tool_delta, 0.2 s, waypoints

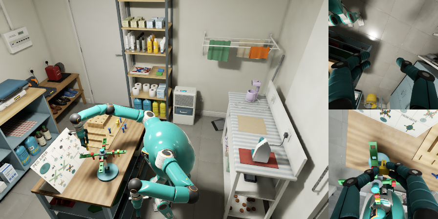R -589 1072 1085, 4 100 1, -18 0 98, 15, tips 0 -17 145, 12 13 145, -12 18 146. L -164 1159 634, -1 100 -1, 13 -1 -99, 59, tips 0 39 145, 12 -37 146, -12 -37 146. Base. Camera 2201, -1 58 81, 100 2 0

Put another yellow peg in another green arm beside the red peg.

R504470507500500503485t500508497i500500501m500489497 L500500500500500500501t500500500i500500500m500500500 B500500500
